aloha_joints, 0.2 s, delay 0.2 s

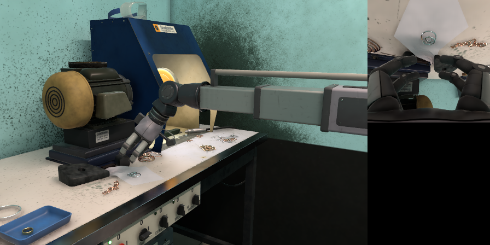R joints 45 135 139 15 -57 -116, 718 -588 63, 54 -23 -81, 40 92 0, 40, tips 18 -28 130, 18 28 130, -18 28 131, -18 -28 131. Torso joints 692. Camera 743 400 375, -19 -96 -20, -98 20 0
[0.781, 0.135, 0.139, 0.257, -0.991, -2.019, 0.32, 0.018, -0.028, 0.130, 0.018, 0.028, 0.130, -0.018, 0.028, 0.131, -0.018, -0.028, 0.131, 0.692]

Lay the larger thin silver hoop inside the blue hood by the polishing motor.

[0.781, 0.135, 0.139, 0.257, -0.991, -2.019, 0.32, 0.018, -0.028, 0.131, 0.018, 0.028, 0.131, -0.018, 0.028, 0.131, -0.018, -0.028, 0.131, 0.685]
